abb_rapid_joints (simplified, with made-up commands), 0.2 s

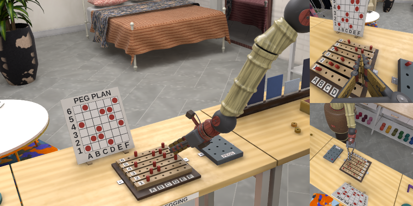R joints -44 17 59 78 -131 29 -25, 598 417 77, 73 21 -65, 27 -96 -1, 0. Torso joints 293. Camera -403 1189 851, 75 -52 -41, -59 -81 -5
MoveAbsJ [-44.4,17.1,59.3,77.6,-131.4,29.1,-24.8], v10, fine, tool0;
g_MoveTo 0.0;
Set_torso [293.1];

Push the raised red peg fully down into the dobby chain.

MoveAbsJ [-44.2,17.7,58.8,77.8,-130.5,27.8,-25.8], v50, fine, tool0;
g_MoveTo 0.4;
